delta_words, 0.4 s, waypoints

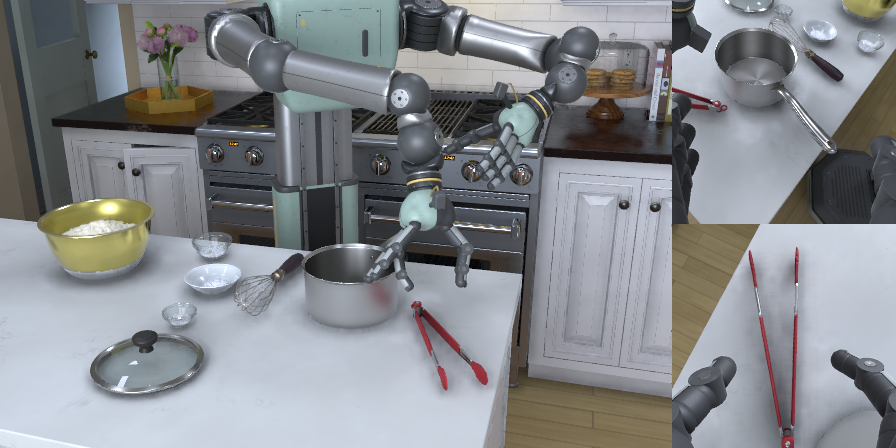R 148 528 1115, 6 86 -50, -98 -5 -20, 71, tips 0 -46 145, 23 103 129, 0 43 146, -23 103 129. L 244 404 1372, -79 57 -22, -32 -7 95, 126, tips 0 76 145, 23 -74 147, 0 -74 147, -23 -74 147. Camera 643, -1 36 93, 100 2 0

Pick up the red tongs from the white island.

R right 5 down 35 near 15 ccw 1t500500500i500499500m500500500r500499500 L right 0 tipaway 0
